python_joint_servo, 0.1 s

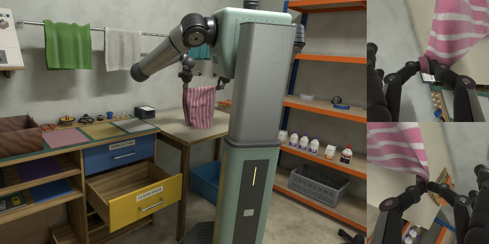R joints 68 36 -79 122 -78 -63 160, 579 -96 1058, 75 8 -65, 65 -2 76, 0, tips 0 -11 144, 23 78 145, 0 6 145, -23 78 145. L joints 39 41 -45 124 -68 -64 122, 583 140 1052, 74 -12 -66, -66 2 -75, 0, tips 0 10 144, 23 -83 143, 0 -8 145, -23 -82 143. Torso joints 844. Base. Camera -992 514 1286, 93 -22 -29, -22 -97 6
right.servo_j([1.191, 0.634, -1.374, 2.122, -1.353, -1.107, 2.787])
right.gripper.move(0.000)
right.move_thumb(0.000, -0.011, 0.144)
right.move_index(0.023, 0.078, 0.145)
right.move_middle(0.000, 0.006, 0.145)
right.move_ring(-0.023, 0.078, 0.145)
left.servo_j([0.681, 0.723, -0.787, 2.157, -1.180, -1.116, 2.127])
left.gripper.move(0.000)
left.move_thumb(0.000, 0.010, 0.144)
left.move_index(0.023, -0.083, 0.143)
left.move_middle(0.000, -0.008, 0.145)
left.move_ring(-0.023, -0.082, 0.143)
torso.move(0.844)
base.move(0.000, 0.000, 0.000)

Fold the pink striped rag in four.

right.servo_j([1.187, 0.638, -1.376, 2.121, -1.338, -1.108, 2.774])
right.move_thumb(0.000, -0.001, 0.140)
right.move_middle(0.000, -0.007, 0.139)
right.move_ring(-0.023, 0.079, 0.145)
left.servo_j([0.677, 0.725, -0.788, 2.156, -1.171, -1.116, 2.120])
left.move_thumb(0.000, 0.006, 0.143)
left.move_middle(0.000, -0.003, 0.143)
left.move_ring(-0.023, -0.081, 0.143)
torso.move(0.870)
